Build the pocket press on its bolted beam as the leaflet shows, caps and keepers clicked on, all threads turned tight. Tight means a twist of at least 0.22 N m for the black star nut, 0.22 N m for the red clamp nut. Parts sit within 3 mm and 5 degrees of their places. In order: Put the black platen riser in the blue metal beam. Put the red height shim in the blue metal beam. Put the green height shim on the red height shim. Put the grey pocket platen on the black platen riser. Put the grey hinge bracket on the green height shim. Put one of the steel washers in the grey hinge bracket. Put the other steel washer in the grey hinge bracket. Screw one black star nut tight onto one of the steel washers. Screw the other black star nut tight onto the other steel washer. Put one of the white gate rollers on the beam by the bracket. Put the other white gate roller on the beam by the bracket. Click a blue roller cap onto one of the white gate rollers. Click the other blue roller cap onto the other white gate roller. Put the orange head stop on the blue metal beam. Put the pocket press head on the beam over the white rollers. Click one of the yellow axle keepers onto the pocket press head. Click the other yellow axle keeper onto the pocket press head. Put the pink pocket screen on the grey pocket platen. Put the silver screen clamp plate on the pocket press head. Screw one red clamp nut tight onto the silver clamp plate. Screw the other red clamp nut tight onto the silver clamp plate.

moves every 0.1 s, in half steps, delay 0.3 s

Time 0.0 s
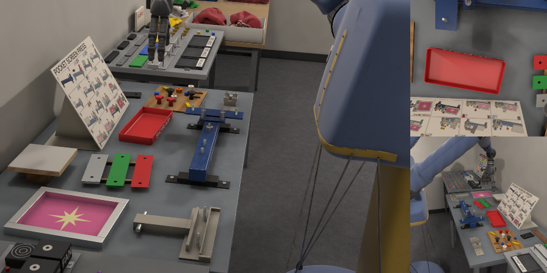C524 R469618682500600500489500401152t500408677i515590678m485590678e535503766

R502498498
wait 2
R502498496e492498501
Re488494503
Re486490502
R502500498e487492505
Re485490504
Re483488504
Re481484504
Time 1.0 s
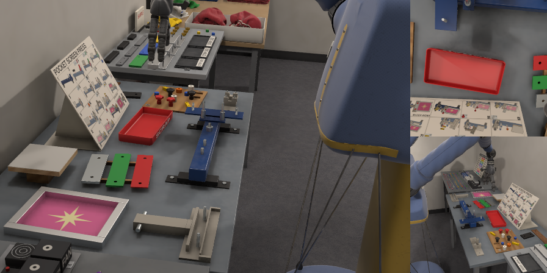C524 R469618682501600500489500401152t500408677i515590678m485590678e533502766

Re481484504
Re481484504
R502500498e481486504
Re481486504
Re481486504
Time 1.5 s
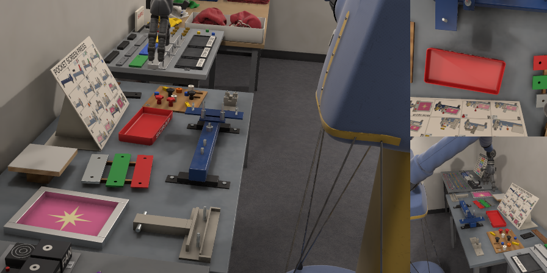C524 R469618682501600500489500401152t500408677i515590678m485590678e530497767

Re482484502
Re482484502
Re482484502
Re482486502
Re484486502
